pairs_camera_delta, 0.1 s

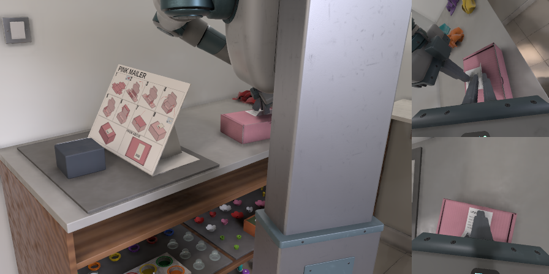R 208 -123 1615, -40 83 39, 79 10 60, 0. L 232 -109 1537, 18 45 87, 41 77 -49, 13. Base. Camera 1381, 2 -94 -35

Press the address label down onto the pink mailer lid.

R: position x=+0 y=+3 z=+1 rotation rx=+0.0 ry=+0.0 rz=+0.0 | L: position x=+1 y=+0 z=-1 rotation rx=-0.1 ry=+0.1 rz=-0.2 grip=+1 | base forward=+0 left=+0 turn_left=+0.0
